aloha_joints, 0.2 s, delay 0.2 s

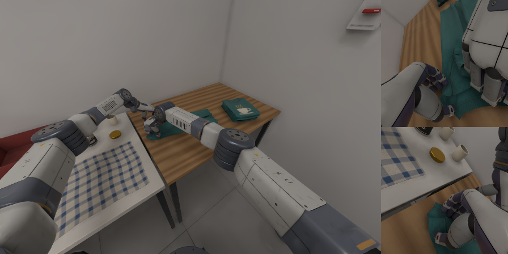R joints 76 -21 -82 34 79 -49 -17, 610 263 17, 5 0 -100, 38 92 2, 39, tips 14 20 124, 21 74 125, 4 74 125, -12 75 122, -28 77 109. L joints 76 36 -76 41 109 -59 -54, 729 318 17, 2 -1 -100, -67 75 -2, 40, tips 15 -20 125, 21 -74 125, 4 -74 125, -12 -75 122, -28 -77 109. Torso joints 626. Base. Head 6 42. Camera 132 8 524, 74 8 -67, 10 -99 0
[1.328, 0.632, -1.335, 0.714, 1.901, -1.031, -0.946, 0.41, 0.015, -0.020, 0.125, 0.021, -0.074, 0.125, 0.004, -0.074, 0.125, -0.012, -0.075, 0.122, -0.028, -0.077, 0.109, 1.332, -0.359, -1.426, 0.600, 1.386, -0.859, -0.294, 0.41, 0.014, 0.020, 0.124, 0.021, 0.074, 0.125, 0.004, 0.074, 0.125, -0.012, 0.075, 0.122, -0.028, 0.077, 0.109, 0.626, 0.000, 0.000, 0.000, 0.103, 0.732]

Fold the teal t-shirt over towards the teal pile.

[1.324, 0.623, -1.332, 0.694, 1.902, -1.034, -0.957, 0.33, 0.016, -0.029, 0.123, 0.021, -0.071, 0.125, 0.004, -0.073, 0.125, -0.012, -0.069, 0.122, -0.027, -0.071, 0.109, 1.324, -0.364, -1.423, 0.585, 1.388, -0.852, -0.306, 0.35, 0.015, 0.027, 0.123, 0.021, 0.072, 0.125, 0.004, 0.072, 0.125, -0.012, 0.070, 0.122, -0.028, 0.072, 0.109, 0.625, 0.000, 0.000, 0.000, 0.102, 0.732]
